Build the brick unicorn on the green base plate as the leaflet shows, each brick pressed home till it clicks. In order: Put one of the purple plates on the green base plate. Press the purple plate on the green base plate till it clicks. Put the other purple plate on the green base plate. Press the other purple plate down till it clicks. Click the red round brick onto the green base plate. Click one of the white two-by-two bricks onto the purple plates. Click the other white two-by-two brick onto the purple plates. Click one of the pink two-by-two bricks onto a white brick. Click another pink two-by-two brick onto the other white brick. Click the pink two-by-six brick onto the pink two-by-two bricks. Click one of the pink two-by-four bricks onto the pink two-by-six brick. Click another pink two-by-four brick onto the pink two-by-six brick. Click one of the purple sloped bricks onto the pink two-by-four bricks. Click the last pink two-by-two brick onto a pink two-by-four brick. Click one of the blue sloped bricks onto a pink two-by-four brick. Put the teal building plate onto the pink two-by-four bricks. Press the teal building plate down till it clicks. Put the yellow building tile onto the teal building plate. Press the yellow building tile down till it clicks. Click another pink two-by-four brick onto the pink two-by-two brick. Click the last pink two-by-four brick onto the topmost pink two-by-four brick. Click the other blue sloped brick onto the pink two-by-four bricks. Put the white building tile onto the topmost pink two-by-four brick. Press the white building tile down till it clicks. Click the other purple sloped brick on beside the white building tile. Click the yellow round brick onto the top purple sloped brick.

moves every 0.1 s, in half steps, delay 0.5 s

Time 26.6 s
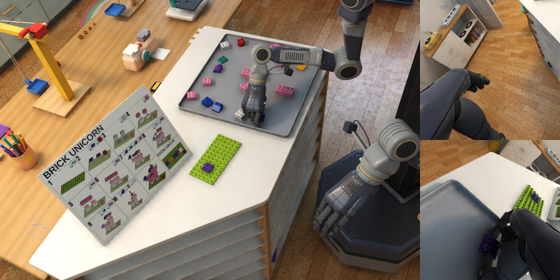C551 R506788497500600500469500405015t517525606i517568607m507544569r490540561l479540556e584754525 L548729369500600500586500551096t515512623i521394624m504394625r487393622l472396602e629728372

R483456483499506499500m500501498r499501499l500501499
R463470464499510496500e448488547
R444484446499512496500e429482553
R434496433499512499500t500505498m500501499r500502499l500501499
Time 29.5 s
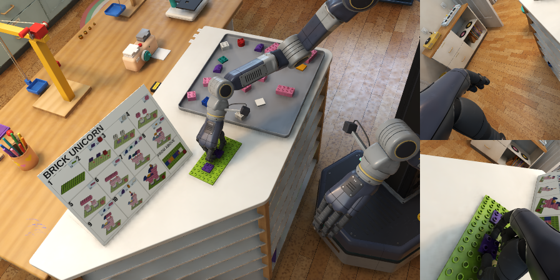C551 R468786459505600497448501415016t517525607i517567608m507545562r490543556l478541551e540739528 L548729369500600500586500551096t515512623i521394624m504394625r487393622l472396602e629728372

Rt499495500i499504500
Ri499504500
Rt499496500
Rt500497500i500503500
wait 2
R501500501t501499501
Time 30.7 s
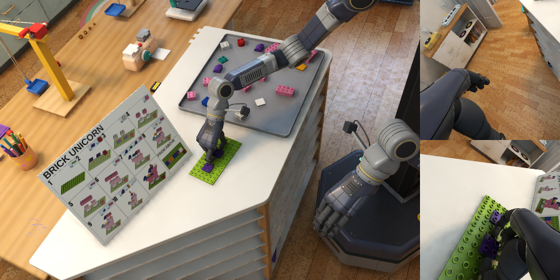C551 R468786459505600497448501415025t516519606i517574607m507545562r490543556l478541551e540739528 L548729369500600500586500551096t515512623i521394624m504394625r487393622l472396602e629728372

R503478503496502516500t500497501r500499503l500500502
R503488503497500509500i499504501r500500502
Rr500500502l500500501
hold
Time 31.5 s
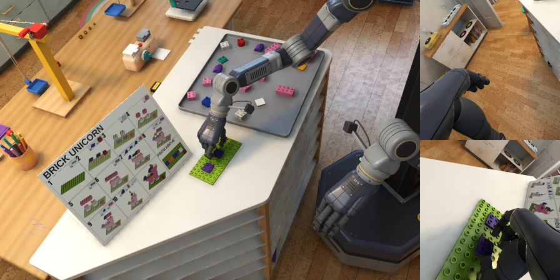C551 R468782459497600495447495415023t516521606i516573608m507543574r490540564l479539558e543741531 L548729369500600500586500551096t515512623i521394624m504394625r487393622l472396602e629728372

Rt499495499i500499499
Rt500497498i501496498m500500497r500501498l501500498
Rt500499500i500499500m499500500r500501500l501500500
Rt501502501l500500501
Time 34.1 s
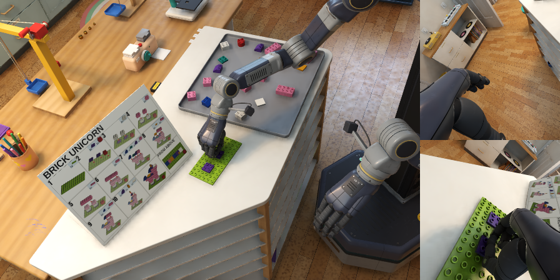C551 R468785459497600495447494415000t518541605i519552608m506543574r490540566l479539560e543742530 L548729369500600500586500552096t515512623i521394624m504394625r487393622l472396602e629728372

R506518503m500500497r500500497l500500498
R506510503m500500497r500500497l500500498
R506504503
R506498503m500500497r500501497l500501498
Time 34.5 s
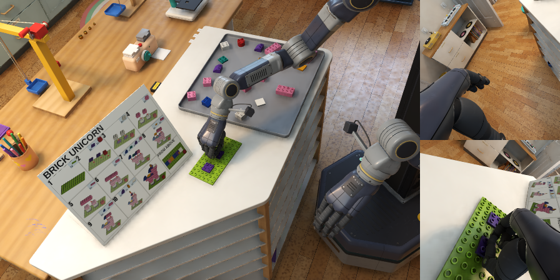C551 R468785458496600495447493415000t518540604i519551606m506543571r490540563l479539557e543742530 L548729369500600500586500551096t515512623i521394624m504394625r487393622l472396602e629728372

R506490503m500500497l500501498
R503478503l500501498
R500468503t501505498i501495497m500501498r499501499
R501468501l500501499
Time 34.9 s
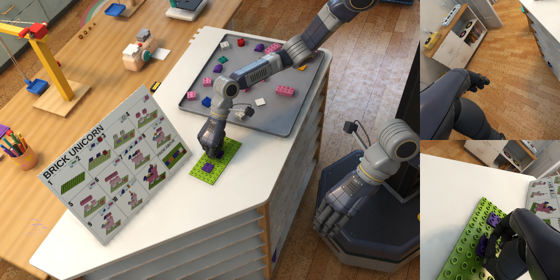C551 R468785459496600495447494415000t518541604i519551606m506543568r491540560l479540554e543742530 L548729369500600500586500551096t515512623i521394624m504394625r487393622l472396602e629728372

R501478501m500501499r499501499
Rr500502499
hold
R503498500t500501500i500498499m500501499
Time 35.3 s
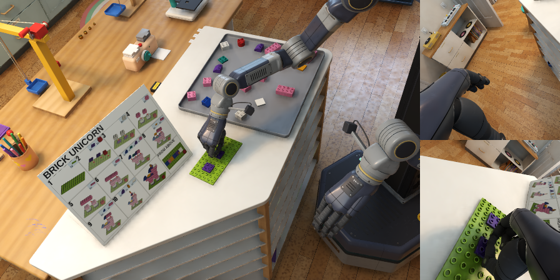C551 R468783459497600495447495415000t518540605i519551607m506543564r491541557l479541552e543742530 L548729369500600500586500551096t515512623i521394624m504394625r487393622l472396602e629728372

R503498500t500500501i500499499m500500502r500499501l501499501
Rt500499502i500501502
Rt501492509i498511512m500495510r500499502
Rt500474517i498530518m499506538r500500503l500500501
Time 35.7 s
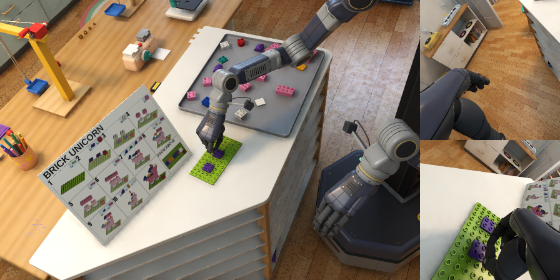C551 R468778459497600495447495415000t518541605i519551607m506545563r490542556l478542551e542741531 L548729369500600500586500551096t515512623i521394624m504394625r487393622l472396602e629728372

Rt498458516i501544514m499534556r500499504l501499504
Rt499462508i505539503m500560546r500499507l500499503
Rt499476500i502522497m501550521l500499505
Rt499489498i504509497r500499504l500499504
Rt498494498i503503499m501513499r500500502l500499503
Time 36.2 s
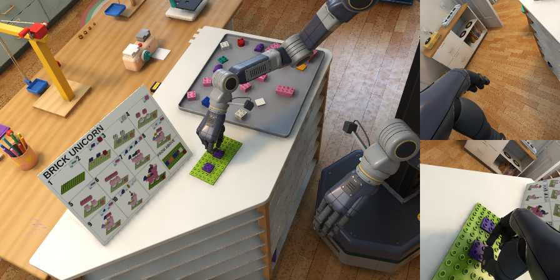C551 R468778459497600495447495415000t518535612i518559617m506541571r490542558l479541552e542741531 L548729369500600500586500551096t515512623i521394624m504394625r487393622l472396602e629728372

Rt499497499i503500500r500500501
Ri501499501m500505500l500500501
hold
Ri500501500
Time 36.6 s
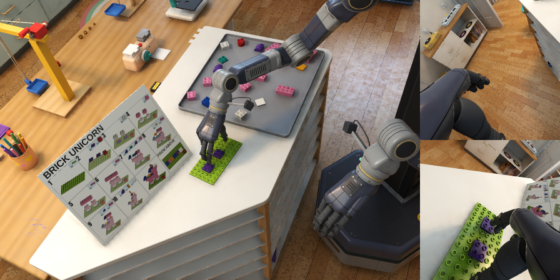C551 R468778459497600495447495415093t516492624i521604624m506597626r490541565l479540557e542741531 L548729369500600500586500551096t515512623i521394624m504394625r487393622l472396602e629728372

hold
hold
hold
hold
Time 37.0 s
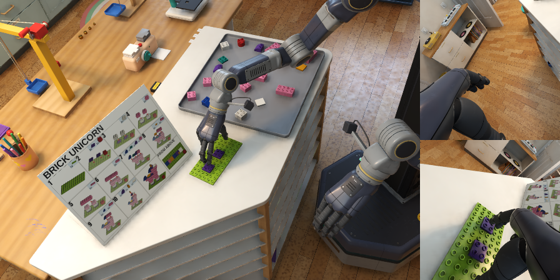C551 R468778459497600495447495415096t515488623i524605624m506606625r490540566l478539559e542741531 L548729369500600500586500551096t515512623i521394624m504394625r487393622l472396602e629728372

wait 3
R501496501t500502501i500499500m500499500
R501478504500502500500t500515502i500491501m500491500
R503462511500506500500t500517501i500486501m500488500
R509468539500512500500i500486500m500488500
R514482572500516500500t500509500i500488500m500488500
R517490592501520499500t500514500i500487500m500488500e549520530
R518494599501522499500t500508500i500487500m500488500e553520529
R518498602501522499500t500505500i500495500m500489500
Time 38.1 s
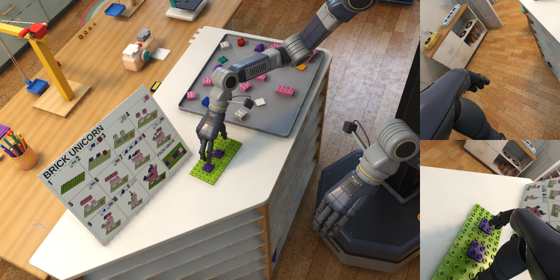C551 R468775459497600495446495416088t515497625i524599625m506601625r490541566l478539560e542741531 L548729369500600500586500551096t515512623i521394624m504394625r487393622l472396602e629728372

R520498603501524499500t500503500i500496500m500495500
R520498603501524499500m500496500
R520498603501522499500t500499500i499500500m500499500
R517498603501522499500t500503500i500498500m500496500r500500499l501500499
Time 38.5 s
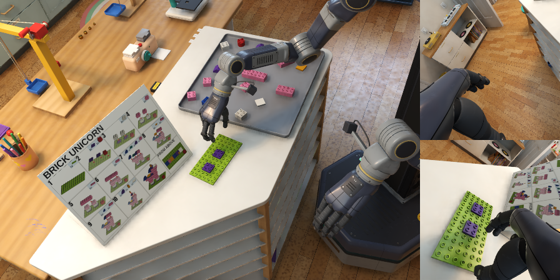C551 R471771475497600496436495424055t515513625i524582625m506585625r490541566l478539560e549744536 L548729369500600500586500551096t515512623i521394624m504394625r487393622l472396602e629728372

R517498603501524499500t500502500i500499500m500499500r500499500l501500500
R518498604501524499500t500505499i500498500m500498499r500500499
R520500603503522497500t500501500i500501500m500501500r500500501
R518500602501522499500t500499500i500501500
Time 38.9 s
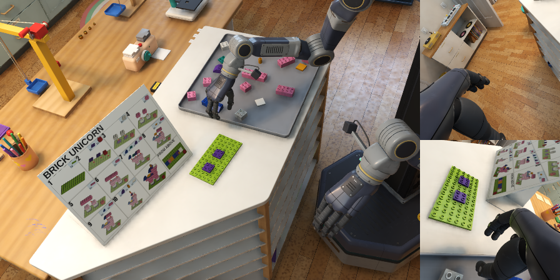C551 R475771498497600497423495436044t515517625i524576625m506576626r490541566l478539560e562749538 L548729369500600500586500551096t515512623i521394624m504394625r487393622l472396602e629728372

R518500602501524499500
R518498602501524499500e511498511
R518498602501524499500e509496517
R518500604501524499500
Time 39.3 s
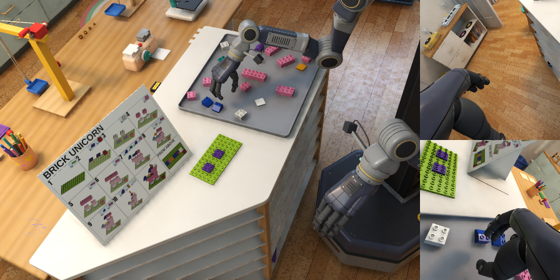C551 R478771520497600498413496451039t515520624i523575625m506574625r490540566l479539559e571751537 L548729369500600500586500551096t515512623i521394624m504394625r487393622l472396602e629728372

R520500603501522499500
R518498602501522499500e492496511
R518498602501524499500e487496513
R518498602501524499500e485494516
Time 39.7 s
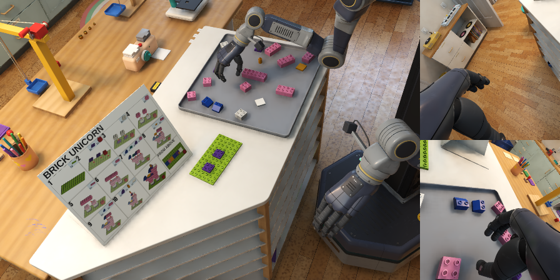C551 R482771543498600499406497467042t515518624i524576625m506575625r490540566l479539560e575752537 L548729369500600500586500551096t515512623i521394624m504394625r487393622l472396602e629728372

R520498603500524500500e483492517
R518498602500522500500
R518500596501522499500
R517498586501520499500e479488519
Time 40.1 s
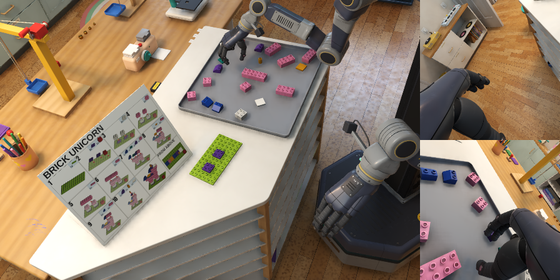C551 R486771565498600500401498484042t515518624i524576625m506575625r490540566l479539560e575751540 L548729369500600500586500551096t515512623i521394624m504394625r487393622l472396602e629728372

R514498572501516499500
R509498554501512499500
R509498539500510500500
R507498521501506501500
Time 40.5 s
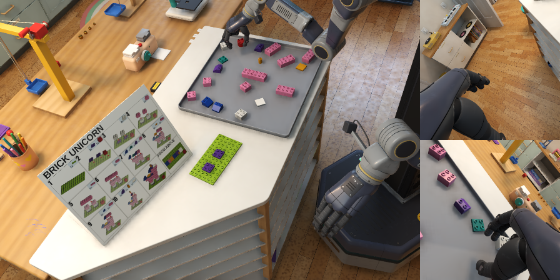C551 R490771587499600499400499502042t515518624i524576625m506575625r490540566l479539560e572749545 L548729369500600500586500551096t515512623i521394624m504394625r487393622l472396602e629728372

hold
hold
hold
hold
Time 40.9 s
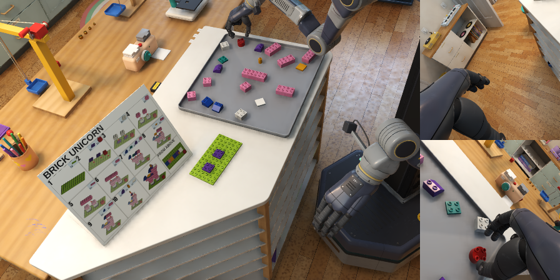C551 R492771602500600500401500513042t515518624i524576625m506575625r490540566l479539560e568746549 L548729369500600500586500551096t515512623i521394624m504394625r487393622l472396602e629728372

hold
hold
hold
R503498497500514500500
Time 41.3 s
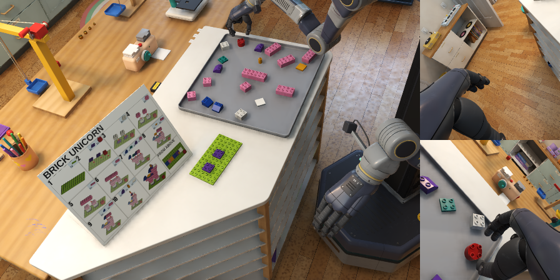C551 R493771604500600500401500515042t515518624i524576625m506575625r490540566l479539560e568746550 L548729369500600500586500552096t515512623i521394624m504394625r487393622l472396602e629728372

R501498496500524500500
R501498496500518500500
hold
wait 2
R503520500
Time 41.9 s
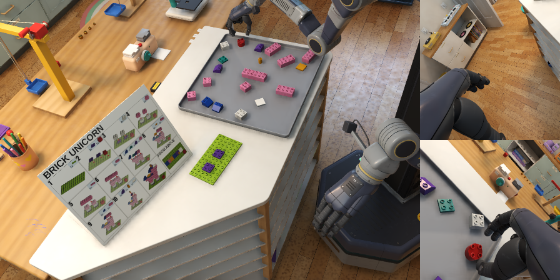C551 R493771603500600500402500521042t515518624i524576625m506575625r490540566l479539560e568747549 L548729369500600500586500551096t515512623i521394624m504394625r487393622l472396602e629728372

R503542500t500504500i500496500m500497500
R503550500t500505500i500498500r500500499
R500542500t500503500i500497500m500497500
R501524499t500505499i500497500m500497499
R503508500t501512498i500493499m500494498r500500497l500500498
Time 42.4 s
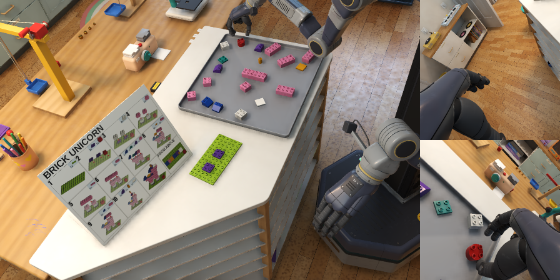C551 R493771603500600500404500527042t515518624i524576625m506575625r490540566l479539560e569747548 L548729369500600500586500551096t515512623i521394624m504394625r487393622l472396602e629728372

Rt500499500i500499500m500501500r499500500l499500500
Rt500496501m500498501r500500501l500500501
Rt500504500i500497500m500498500r500500501l500500501
Rt501514497i499493499m500494498r500501498l501500498
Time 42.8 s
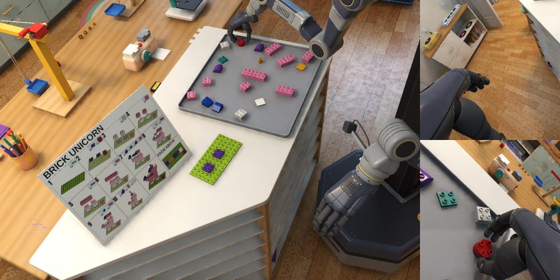C551 R493780603500600500404500526035t515522624i524573625m506572625r490540566l479539560e570749545 L548729369500600500586500551096t515512623i521394624m504394625r487393622l472396602e629728372

Rt502522494i499489498m500491497r500500497
Rt501519494i499490497m500491497r500500497l501500497
Ri499488497m500490497r500500497
Rt501518494r500500497l501500498
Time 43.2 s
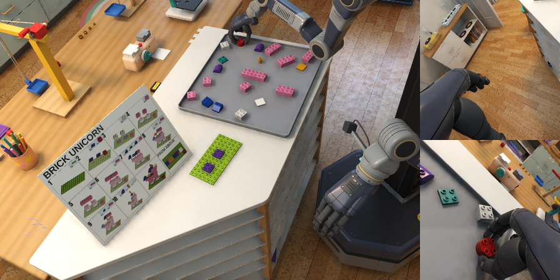C551 R493782603500600500404500526031t515524624i524570625m506570625r490540565l478539559e570749545 L548729369500600500586500551096t515512623i521394624m504394625r487393622l472396602e629728372

Rr500500497l500500498
Rt502519494r500500497l500500498
R503494500
R503476500r500501498l500501498
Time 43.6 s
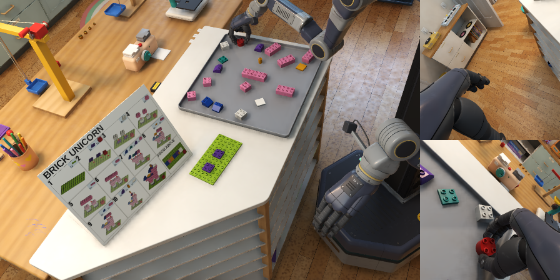C551 R493782603500600500404500526024t515528624i524568625m506568625r490540563l479539557e570749545 L548729369500600500586500551096t515512623i521394624m504394625r487393622l472396602e629728372

R501454499
R500438483500494500500
R499436463500488500500r499501499l500501499
R498456434500486500500
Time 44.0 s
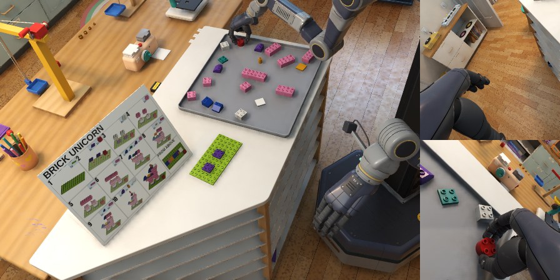C551 R493782603500600500404500526024t515528624i524567625m506567625r490540559l479539554e570749545 L548729369500600500586500551096t515512623i521394624m504394625r487393622l472396602e629728372

R496480407499484501500
R494494394497484500500t503519494r500501499l500501499
R494498394499484499500
R496500395500484500500
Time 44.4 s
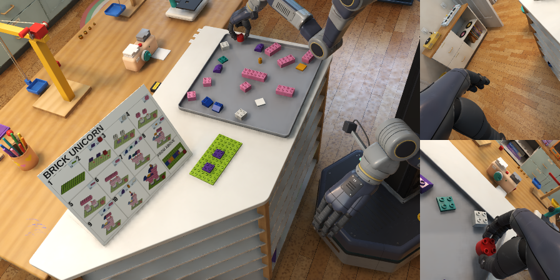C551 R493773601500600500403500525024t515528624i524567625m506567625r490541558l479540552e569748546 L548729369500600500586500551096t515512623i521394624m504394625r487393622l472396602e629728372

R496500395500484500500
R496498395500484500500
R494498394497486500500
R494500394497486500500
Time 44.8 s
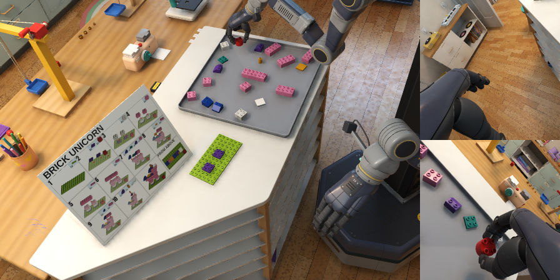C551 R491767583500600500401500514024t515528624i524567625m506567625r490542557l478542552e571751540 L548729369500600500586500552096t515512623i521394624m504394625r487393622l472396602e629728372

R496500395500484500500
R496500395500484500500
R494498397499484501500
R494498397499484501500
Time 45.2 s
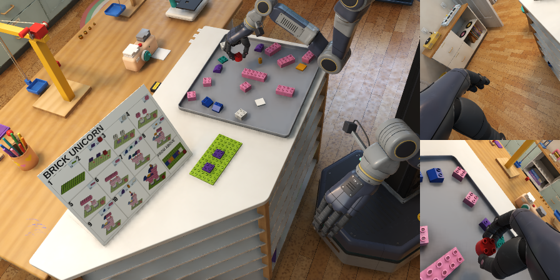C551 R490767560500600501400500502024t516528624i524567625m506567625r490542556l478542551e576753531 L548729369500600500586500551096t515512623i521394624m504394625r487393622l472396602e629728372

R496500395499484499500e499500504
R496500395499484499500e492498509
R494500397499484501500e483498509
R494500394499484501500
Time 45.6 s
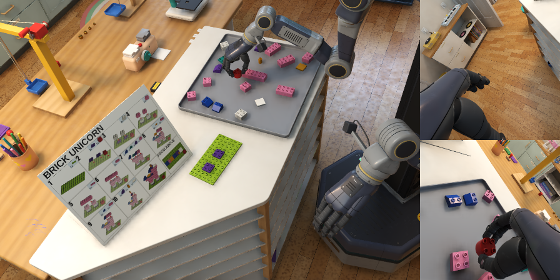C551 R489767537500600500400500490024t516528624i524567625m506567625r490542556l478542551e579754526 L548729369500600500586500551096t515512623i521394624m504394625r487393622l472396602e629728372

R494498397500486500500
R496498395500484500500
R494500397499484501500
R496502398499486501500
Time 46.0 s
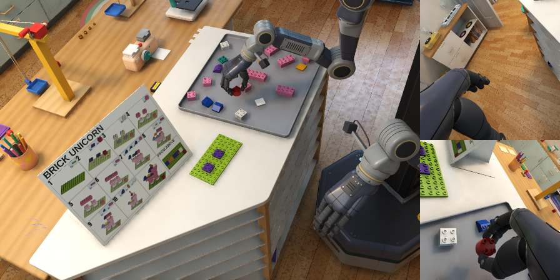C551 R487767514500600500402500479024t516528624i524567625m506567625r490542556l478542551e579754526 L548729369500600500586500552096t515512623i521394624m504394625r487393622l472396602e629728372

R496510404499486501500
R498530431499486501500
R498546462497488500500
R500548486
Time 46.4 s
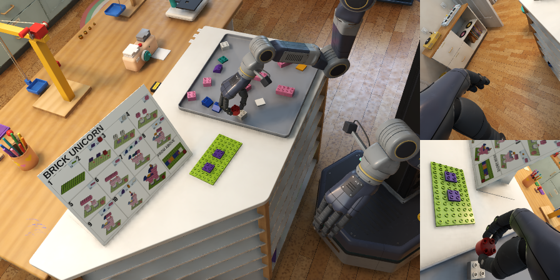C551 R486767490500600500406500467024t516528624i524567625m506567625r490542556l478542551e572753528 L548729369500600500586500551096t515512623i521394624m504394625r487393622l472396602e629728372

R503538497499496501500
R501522501
R501506501500500500500
hold
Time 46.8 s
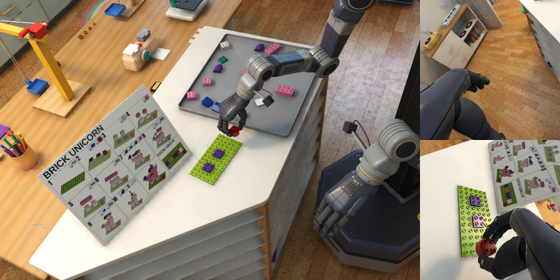C551 R485771470500600500410500457024t516528624i524567625m506567625r490542556l478542551e564751527 L548729368500600500586500551096t515512623i521394624m504394625r487393622l472396602e629728372

R500498503
hold
R501500504500498500500
R503502503500496500500
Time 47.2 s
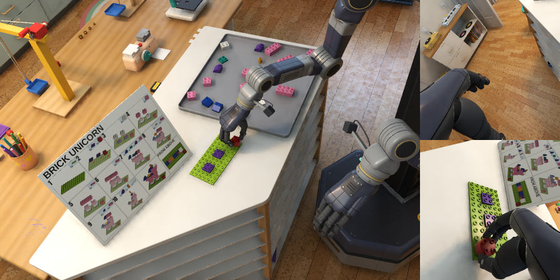C551 R485779468500600499411499453024t516528624i524567625m506567625r490542556l478542551e566752526 L548729369500600500586500551096t515512623i521394624m504394625r487393622l472396602e629728372

R503504503
R501506501
R501506501
R501506501
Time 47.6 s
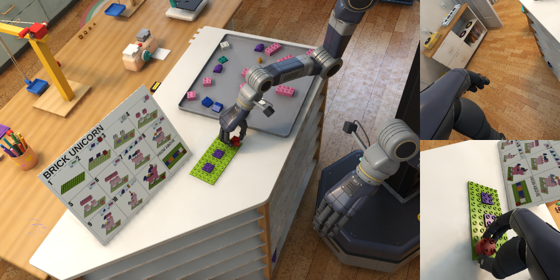C551 R484779468500600499411500454024t516528624i524567625m506567625r490542556l478542551e566752526 L548729369500600500586500551096t515512623i521394624m504394625r487393622l472396602e629728372

hold
hold
R501506501t502523493i498487496m499490497r500501500
R501510501t503527490i497484495m499488496
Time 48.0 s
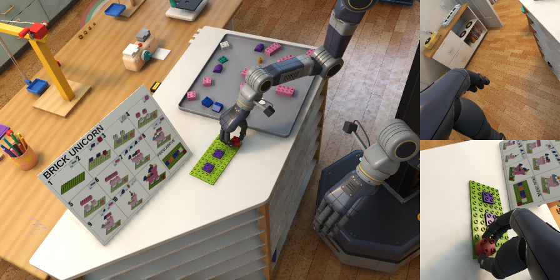C551 R485780468500600499412500452024t516528624i524567625m506567625r490542556l478542551e567752526 L548729369500600500586500551096t515512623i521394624m504394625r487393622l472396602e629728372

R501514501t503528489
R501518501t503529489
R500520503
R500522503
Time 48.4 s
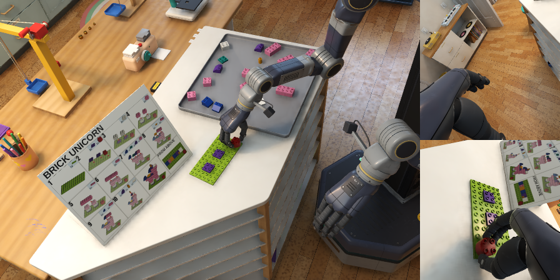C551 R485781468500600499412500452024t516528624i524567625m506567625r490542556l478542551e567752526 L548729369500600500586500551096t515512623i521394624m504394625r487393622l472396602e629728372

hold
R501522504501500499500i498486496m500489496
hold
hold
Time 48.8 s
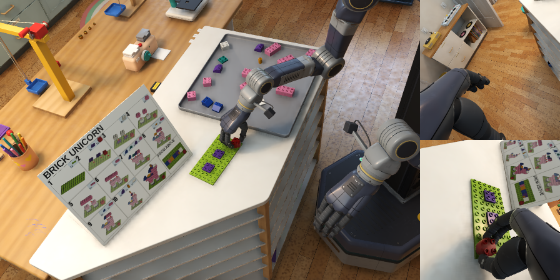C551 R485782468499600499412499452023t515528624i523567625m506566624r490543556l478542551e568753526 L548729368500600500586500552096t515512623i521394624m504394625r487393622l472396602e629728372

R501510504t502523493i499489497m500491497
R501500504t501508498i500496499m500497499
R500500503t500499500i500501500m500501500
R503500503t500498500i499502500m500502500
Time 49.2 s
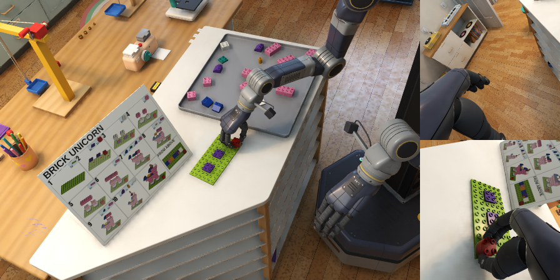C551 R485782468498600499412498452023t515528624i523567625m506565624r490543556l478542551e568753526 L548729368500600500586500552096t515512623i521394624m504394625r487393622l472396602e629728372

R503500503t500497500i499504500m500503500
Rt500496500i500505500m500504500
Rt500495500i500506500m500505500r500498503l501498502
Ri500506501r500499503l500499503
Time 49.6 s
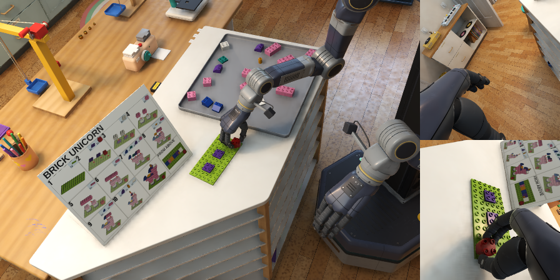C551 R484782468499600499412499452025t516527624i524567625m506566624r490543556l478542551e568753526 L548729368500600500586500552096t515512623i521394624m504394625r487393622l472396602e629728372

Ri500506501m501502501r500498507l501498505
R501496501t500497501i501508501m501503501r500499505
R501478501r500500504l500500502e485494507
R500458506500498500500i500503500r500500502l500500502
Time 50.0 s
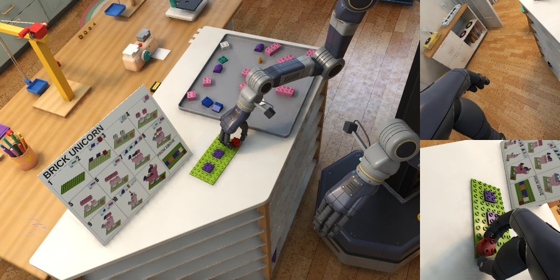C551 R485782468499600499412499452033t516523624i523571625m506570624r490543556l478542551e568753526 L548729368500600500586500551096t515512623i521394624m504394625r487393622l472396602e629728372

R505454530500492500500i500497500r500500502
R511462555500486500500t500502500i500496500m500498500r500499502l501499503
R515476582500480500500i500495500
R517490597501476499500t500505499i500499500l500500501
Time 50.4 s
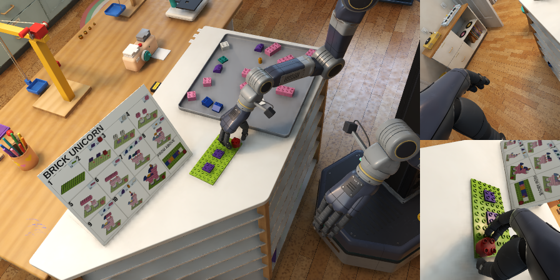C551 R485781468500600499412499452043t515519624i524579626m506575625r490541563l479540556e568753526 L548729369500600500586500551096t515512623i521394624m504394625r487393622l472396602e629728372

R515498593501478499500t499501500i500497500
R512498582500480500500i500498500
R511500566500484500500
R509500548501490499500
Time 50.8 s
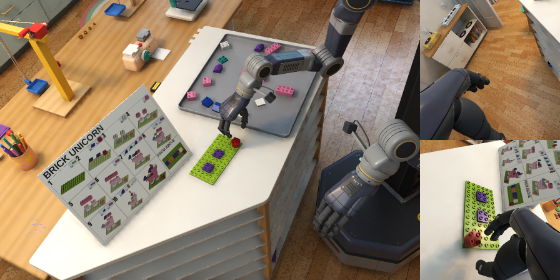C551 R486772477499600499416499446042t515519625i524577626m507574625r490540566l479539559e568752528 L548729368500600500586500551096t515512623i521394624m504394625r487393622l472396602e629728372

R506500525501494499500
hold
hold
hold
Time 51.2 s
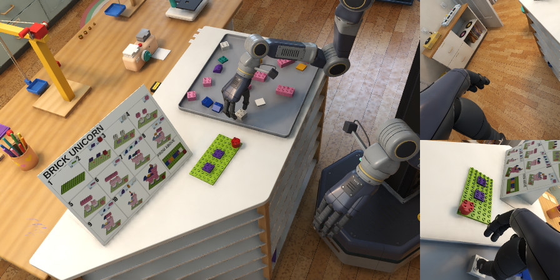C551 R489771496499600499426499433038t515520625i524574626m506573625r490540566l479539559e574753529 L548729369500600500586500552096t515512623i521394624m504394625r487393622l472396602e629728372

R500520500
R500540500t500502500i500499500
R501548501i500498500m500498500
R501544501
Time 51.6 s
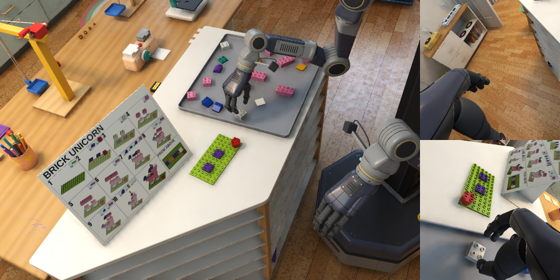C551 R490772501500600500428500430038t515520625i524574626m506573625r490540566l479539559e575753529 L548729369500600500586500551096t515512623i521394624m504394625r487393622l472396602e629728372

R501526501
hold
hold
Rt500505500i500495500m500496500
